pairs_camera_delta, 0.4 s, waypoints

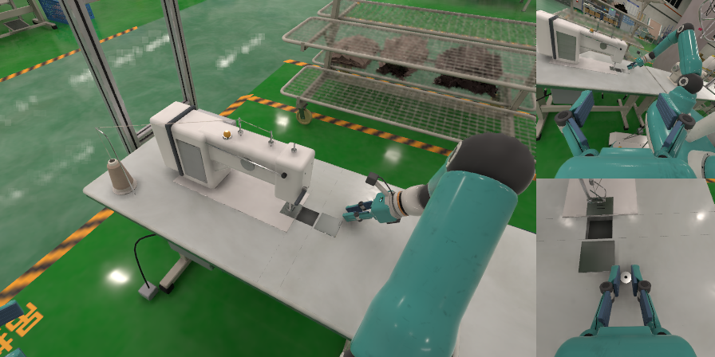R 237 100 829, -63 24 74, 48 -62 62, 17. L -331 203 389, 74 -38 56, 66 24 -71, 96. Camera 1357, 0 -71 -71

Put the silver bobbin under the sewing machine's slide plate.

R: position x=-26 y=-21 z=-29 rotation rx=+0.1 ry=+1.9 rz=+1.7 grip=-17 | L: position x=+0 y=+0 z=+0
